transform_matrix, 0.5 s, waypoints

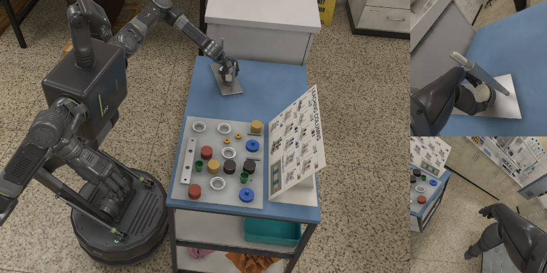R 301 -399 427, 0 0 -100, 100 0 0, 96, tips 15 -12 123, 21 106 124, 4 106 125, -13 107 122, -28 104 102. L 394 572 57, 0 0 -100, -57 -82 0, 44, tips 15 -17 125, 24 -75 125, 6 -76 126, -10 -43 56, -22 -42 50. Base. Camera 708 -855 1283, -18 63 -76, 95 32 3
right matrix: 0.001 1.000 -0.001 0.301 1.000 -0.001 -0.004 -0.399 -0.004 -0.001 -1.000 0.427; gripper: 0.096; thumb: 0.015 -0.012 0.123; index: 0.021 0.106 0.124; middle: 0.004 0.106 0.125; ring: -0.013 0.107 0.122; little: -0.028 0.104 0.102
left matrix: 0.823 -0.568 0.001 0.394 -0.568 -0.823 -0.004 0.572 0.003 0.003 -1.000 0.057; gripper: 0.044; thumb: 0.015 -0.017 0.125; index: 0.024 -0.075 0.125; middle: 0.006 -0.076 0.126; ring: -0.010 -0.043 0.056; little: -0.022 -0.042 0.050
base: 0.000 0.000 0.000

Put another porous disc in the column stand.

right matrix: 0.000 1.000 -0.001 0.301 1.000 0.000 -0.001 -0.399 -0.001 -0.001 -1.000 0.427
left matrix: 0.826 -0.564 0.009 0.394 -0.564 -0.826 0.001 0.572 0.007 -0.006 -1.000 0.054; gripper: 0.029; thumb: 0.016 -0.032 0.122; index: 0.023 -0.067 0.124; middle: 0.006 -0.068 0.124; little: -0.021 -0.040 0.052
